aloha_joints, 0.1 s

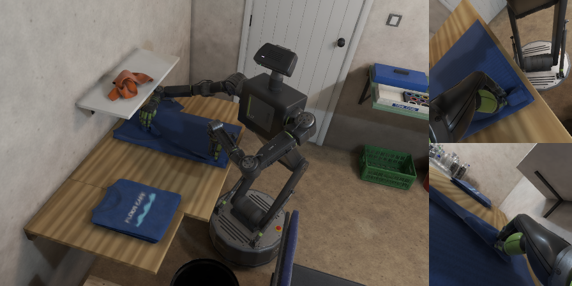R joints -18 53 32 67 127 -67 -88, 383 -563 50, 49 29 -82, 72 41 57, 0, tips 14 39 125, 22 51 126, 3 49 127, -12 47 122, -28 49 110. L joints 63 -7 -90 98 75 -86 -46, 240 -128 34, 31 19 -93, 80 47 37, 0, tips 16 -38 125, 22 -52 126, 3 -50 126, -12 -47 122, -28 -49 109. Torso joints 412. Base. Camera 1257 836 1327, -55 -53 -65, -74 67 7
[1.104, -0.114, -1.572, 1.716, 1.311, -1.494, -0.799, 0.00, 0.016, -0.038, 0.125, 0.022, -0.052, 0.126, 0.003, -0.050, 0.126, -0.012, -0.047, 0.122, -0.028, -0.049, 0.109, -0.315, 0.927, 0.565, 1.161, 2.210, -1.173, -1.537, 0.00, 0.014, 0.039, 0.125, 0.022, 0.051, 0.126, 0.003, 0.049, 0.127, -0.012, 0.047, 0.122, -0.028, 0.049, 0.110, 0.412, 0.000, 0.000, 0.000]

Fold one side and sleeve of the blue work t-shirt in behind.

[1.099, -0.123, -1.579, 1.715, 1.304, -1.491, -0.790, 0.00, 0.021, -0.084, 0.097, 0.017, -0.023, 0.111, 0.006, -0.035, 0.118, -0.012, -0.047, 0.122, -0.028, -0.050, 0.109, -0.325, 0.926, 0.575, 1.150, 2.207, -1.185, -1.549, 0.00, 0.022, 0.085, 0.097, 0.017, 0.023, 0.111, 0.006, 0.034, 0.118, -0.012, 0.048, 0.122, -0.027, 0.049, 0.110, 0.412, 0.000, 0.000, 0.000]
